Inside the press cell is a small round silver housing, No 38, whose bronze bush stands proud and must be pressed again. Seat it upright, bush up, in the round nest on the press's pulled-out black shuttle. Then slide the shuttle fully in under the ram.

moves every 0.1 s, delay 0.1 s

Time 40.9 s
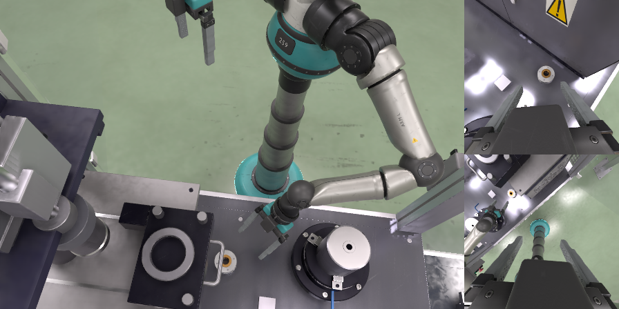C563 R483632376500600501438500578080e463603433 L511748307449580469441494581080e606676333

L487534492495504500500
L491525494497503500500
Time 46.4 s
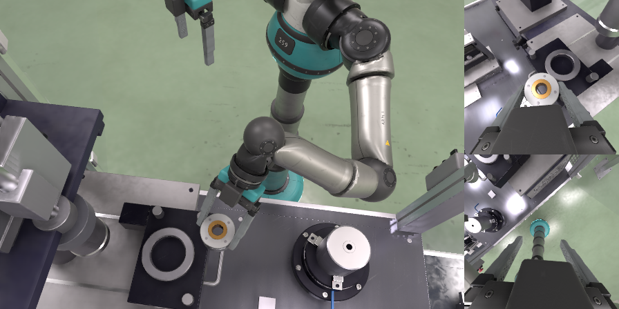C563 R482632376500600501438500578080e463603433 L489672293463578450420501560069e571662319

L452504487499497500500
L457508488
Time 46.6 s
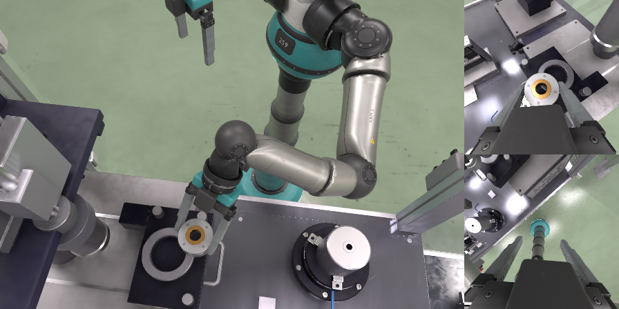C563 R482632376500600501438500578080e463603433 L479672290465579449418501557069e561659319

L464510492
L475508494
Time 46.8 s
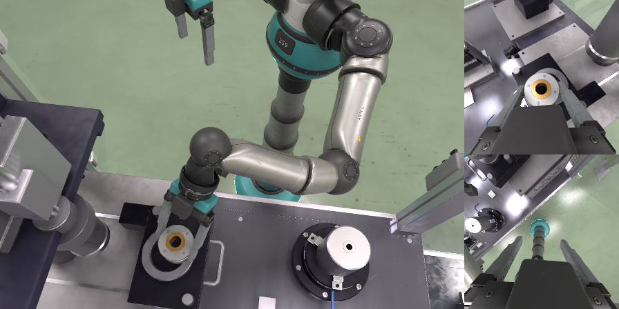C563 R482632376500600501438500578080e463603433 L469674288466578448417501556069e552658321

L485505495500500501500
L493502497
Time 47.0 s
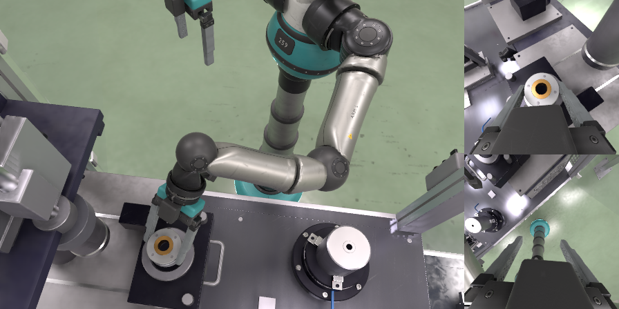C563 R482632376500600501438500578080e463603433 L465676286466578448417501556069e547657323

hold
hold
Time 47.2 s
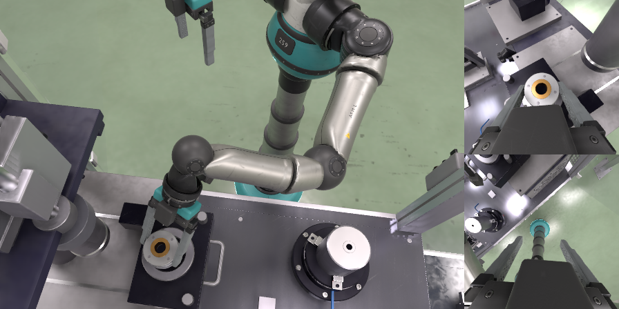C563 R482632376500600501438500578080e463603433 L464676286465578448417501556069e546657323

hold
hold
L501501501
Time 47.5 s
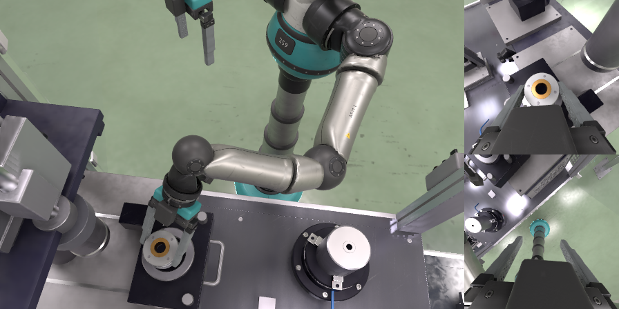C563 R482632376500600501438500578080e463603433 L464676286465578448417501556069e546657323

L501503501
L502504501
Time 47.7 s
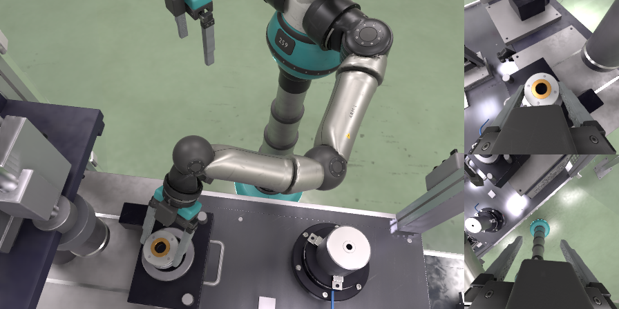C563 R482632376500600501438500578080e463603433 L464677286465578448417500556069e546657323

L502504500
L502505500
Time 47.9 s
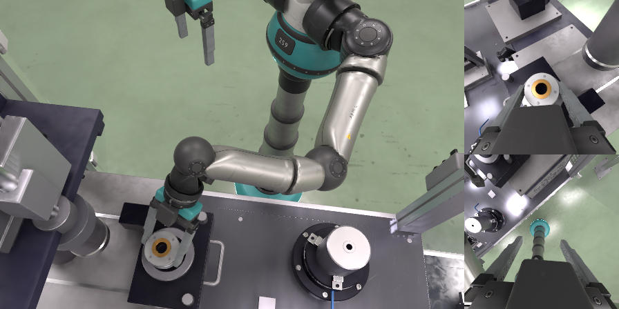C563 R482632376500600501438500578080e463603433 L464678286465578448417500556069e547658323

L502504501
L501504501
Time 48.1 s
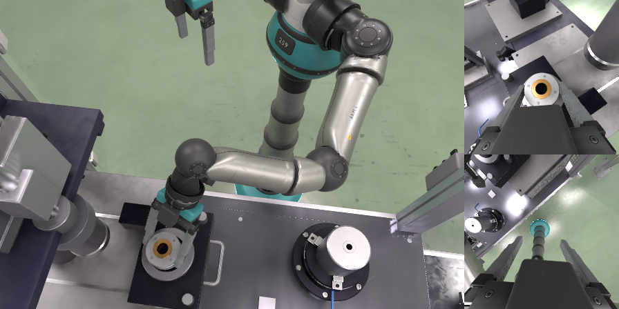C563 R482632376500600501438500578080e463603433 L464679286465578448417500556069e547659323

L501504501
L501504501
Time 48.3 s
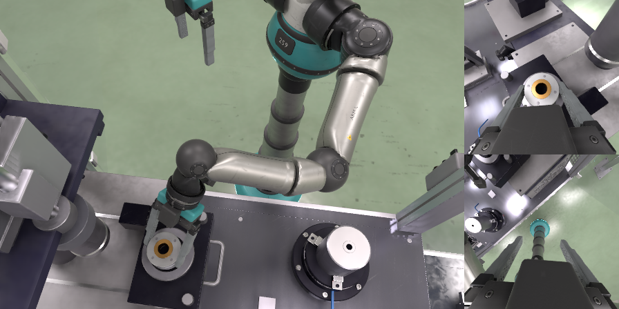C563 R482632376500600501438500578080e463603433 L465680286465578448417500556069e548659323

L501504500
L501504500
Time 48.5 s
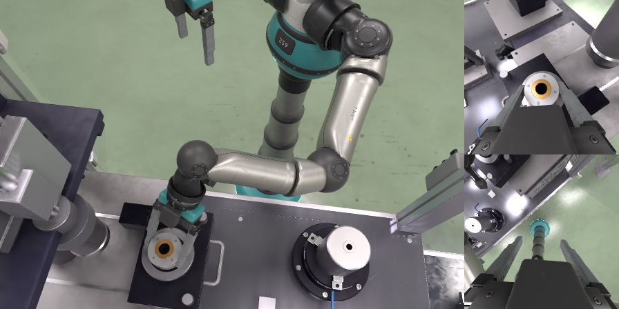C563 R482632376500600501438500578080e463603433 L465681286465578448417500556069e548660323

L500504500
L500504501
